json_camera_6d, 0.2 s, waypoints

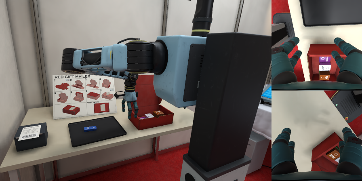R 318 83 1059, -4 96 28, -36 25 -90, 112, tips 18 -66 131, 19 66 131, -19 66 131, -19 -66 131. L -37 128 903, -3 96 29, -41 -28 87, 78, tips 19 47 131, 19 -47 131, -19 -47 131, -19 46 131. Base. Camera 1273, 4 -96 -28
{"right": {"position": [0.318, 0.083, 1.059], "rotation": [0.934, 0.141, -0.329, -0.356, 0.251, -0.900], "gripper": 0.112, "thumb": [0.018, -0.066, 0.131], "index": [0.019, 0.066, 0.131], "middle": [-0.019, 0.066, 0.131], "ring": [-0.019, -0.066, 0.131]}, "left": {"position": [-0.037, 0.128, 0.903], "rotation": [-0.913, 0.090, -0.398, -0.406, -0.281, 0.870], "gripper": 0.078, "thumb": [0.019, 0.047, 0.131], "index": [0.019, -0.047, 0.131], "middle": [-0.019, -0.047, 0.131], "ring": [-0.019, 0.046, 0.131]}, "base": [0.000, 0.000, 0.000]}

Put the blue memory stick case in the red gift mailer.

{"right": {"position": [0.318, 0.083, 1.059], "rotation": [0.934, 0.140, -0.330, -0.356, 0.252, -0.900], "gripper": 0.112, "thumb": [0.018, -0.066, 0.131], "index": [0.019, 0.066, 0.132], "middle": [-0.019, 0.065, 0.131], "ring": [-0.019, -0.066, 0.132]}, "left": {"position": [-0.121, 0.133, 0.890], "rotation": [-0.926, 0.070, -0.370, -0.375, -0.278, 0.885], "gripper": 0.077, "thumb": [0.019, 0.047, 0.130], "index": [0.019, -0.047, 0.131], "middle": [-0.019, -0.047, 0.131], "ring": [-0.019, 0.047, 0.131]}, "base": [0.000, 0.000, 0.000]}
